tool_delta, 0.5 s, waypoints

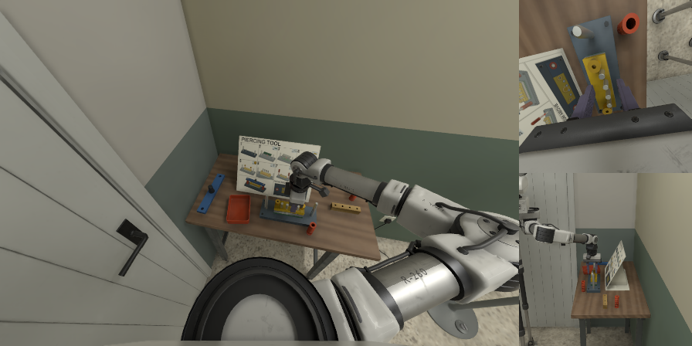R 134 604 366, 0 100 0, -19 0 -98, 40. Base. Head 0 49. Camera 707, 0 75 66, 100 0 0

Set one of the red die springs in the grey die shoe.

R552472441500512481500 B500500500
